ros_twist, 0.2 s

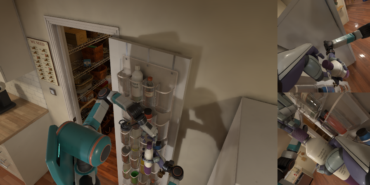R 366 97 1437, -95 32 2, 32 95 0, 45, tips 15 16 121, 21 87 123, 4 66 123, -13 71 119, -29 91 104. L 389 87 1552, 0 0 -100, -74 68 0, 27, tips 15 -17 122, 15 -81 123, 6 -36 87, -8 -31 78, -18 -32 70. Camera 87 -592 2395, 26 79 -55, 95 -30 2

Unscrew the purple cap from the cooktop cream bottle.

right_twist: {linear: {x: -0.013, y: -0.014, z: 0.016}, angular: {x: 0.01, y: 0.01, z: 0.38}}
right_gripper: {position: 0.030}
right_thumb: {thumb_x: 0.000, thumb_y: 0.000, thumb_z: 0.000}
right_index: {index_x: 0.000, index_y: 0.000, index_z: 0.000}
right_middle: {middle_x: 0.000, middle_y: 0.000, middle_z: 0.000}
right_ring: {ring_x: 0.000, ring_y: 0.000, ring_z: 0.000}
right_little: {little_x: 0.000, little_y: 0.000, little_z: 0.000}
left_twist: {linear: {x: -0.011, y: -0.009, z: -0.005}, angular: {x: 0.01, y: 0.00, z: -0.71}}
left_gripper: {position: 0.027}
left_thumb: {thumb_x: 0.000, thumb_y: 0.003, thumb_z: 0.000}
left_index: {index_x: 0.004, index_y: 0.011, index_z: 0.001}
left_middle: {middle_x: 0.000, middle_y: 0.000, middle_z: 0.000}
left_ring: {ring_x: 0.000, ring_y: 0.000, ring_z: 0.000}
left_little: {little_x: 0.000, little_y: 0.000, little_z: 0.000}
